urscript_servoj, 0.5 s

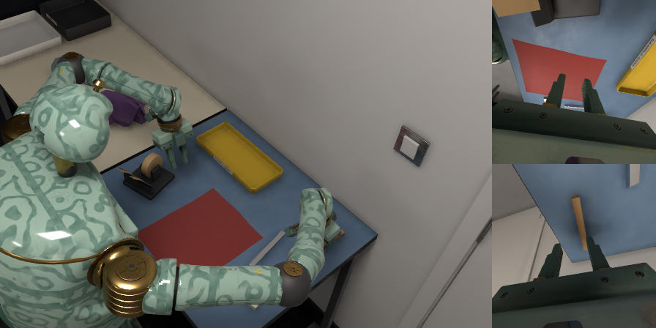R joints 91 38 -97 75 93 -74 66, 646 -268 101, 33 -3 -94, 4 100 -2, 42. L joints 94 50 -90 116 118 -89 1, 445 161 172, 0 -25 -97, 100 0 0, 30. Torso joints 288. Base. Camera -96 -734 1282, 46 51 -73, 78 -63 5
servoj([1.5895, 0.6634, -1.6925, 1.3140, 1.6154, -1.2984, 1.1560]) # right
rq_move(158) # right
servoj([1.6394, 0.8765, -1.5649, 2.0195, 2.0572, -1.5607, 0.0150]) # left
rq_move(186) # left
set_torso([0.288])
set_base([0.000, 0.000, 0.0000])

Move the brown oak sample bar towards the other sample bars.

servoj([1.5191, 0.5465, -1.6720, 1.1027, 1.5971, -1.2235, 1.0425]) # right
servoj([1.6392, 0.8764, -1.5648, 2.0185, 2.0577, -1.5608, 0.0140]) # left
set_base([0.000, 0.000, 0.0001])
